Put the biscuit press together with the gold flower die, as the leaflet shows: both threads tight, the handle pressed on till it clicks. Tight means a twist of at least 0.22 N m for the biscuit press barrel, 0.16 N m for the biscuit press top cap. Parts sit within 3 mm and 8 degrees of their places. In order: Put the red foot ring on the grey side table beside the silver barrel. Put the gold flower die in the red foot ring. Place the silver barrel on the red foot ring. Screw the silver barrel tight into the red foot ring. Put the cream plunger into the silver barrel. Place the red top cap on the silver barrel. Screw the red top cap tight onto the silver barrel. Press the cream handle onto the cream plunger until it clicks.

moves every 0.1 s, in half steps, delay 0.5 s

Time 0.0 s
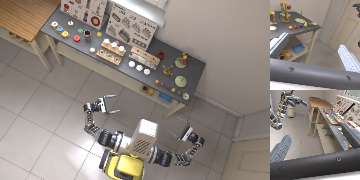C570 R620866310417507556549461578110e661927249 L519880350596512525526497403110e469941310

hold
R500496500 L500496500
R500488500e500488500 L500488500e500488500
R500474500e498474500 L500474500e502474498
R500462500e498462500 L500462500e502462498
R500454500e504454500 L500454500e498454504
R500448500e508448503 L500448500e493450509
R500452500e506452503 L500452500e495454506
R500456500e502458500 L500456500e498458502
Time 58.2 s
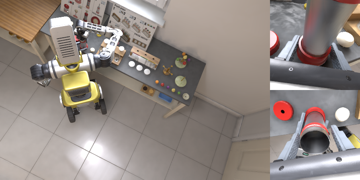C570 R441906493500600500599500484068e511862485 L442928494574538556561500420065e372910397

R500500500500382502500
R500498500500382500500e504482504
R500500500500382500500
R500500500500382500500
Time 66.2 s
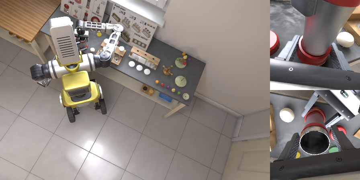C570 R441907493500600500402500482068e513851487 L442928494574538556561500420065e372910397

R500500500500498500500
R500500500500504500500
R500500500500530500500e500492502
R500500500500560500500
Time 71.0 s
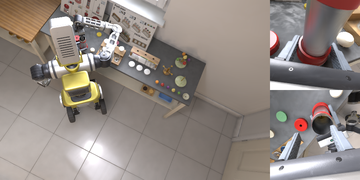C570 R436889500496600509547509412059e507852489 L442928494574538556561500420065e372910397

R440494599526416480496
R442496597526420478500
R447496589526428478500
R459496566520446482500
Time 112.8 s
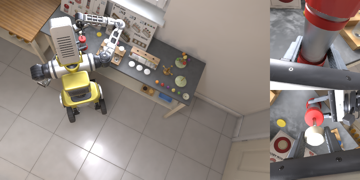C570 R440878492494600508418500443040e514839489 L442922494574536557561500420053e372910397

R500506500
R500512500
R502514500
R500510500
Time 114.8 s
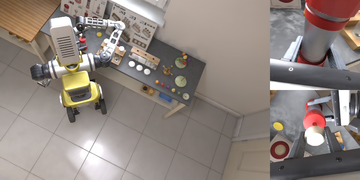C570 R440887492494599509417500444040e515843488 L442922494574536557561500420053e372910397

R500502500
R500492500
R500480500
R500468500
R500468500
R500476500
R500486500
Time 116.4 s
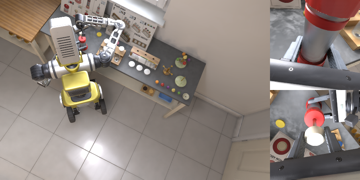C570 R440880492494599509417500444040e514840488 L442922494574536557561500421053e372910397

R500510500 L450462461
R500502500 L451450463
R500492498 L449448463
R500478498 L447454463
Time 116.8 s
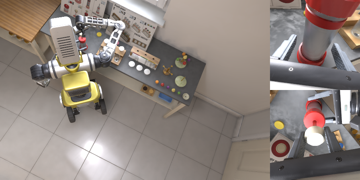C570 R440885492494599509417500444040e514843488 L440921492574536557561500421078e369910394

R502456496 L459468470
R505440492 L474480481
R514434475 L489492491
R526436460e521454492
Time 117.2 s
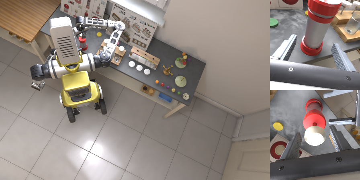C570 R440887492494599509417500444062e515843488 L429912483574536557561500421078e359908386

R535446451e534446485
R535458449
R526474460
R516484477
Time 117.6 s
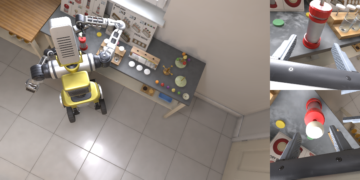C570 R441879491494599509417500444062e514840488 L421906478574536557561500421078e354906383

R507492491
R502498496
hold
hold
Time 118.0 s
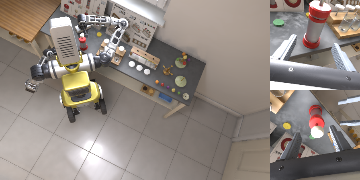C570 R448866481494599509417500444062e521830485 L421906477574536557561500420078e353906382

hold
hold
hold
hold
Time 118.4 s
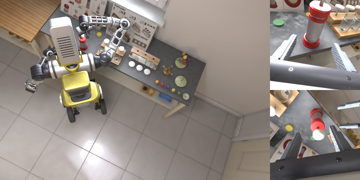C570 R449865479494599509417500444062e521829485 L421906478574536557561500421078e353906382

hold
hold
hold
hold
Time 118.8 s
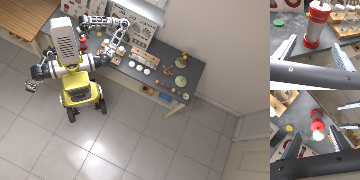C570 R449865479494599509417500444062e521829485 L421906478574536557561500421078e353906382

hold
hold
hold
hold
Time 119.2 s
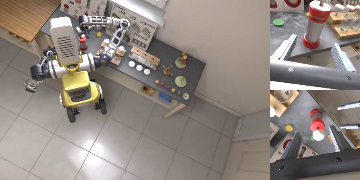C570 R449865479494599509417500444062e521829485 L421906478574536557561500421078e353906382

done
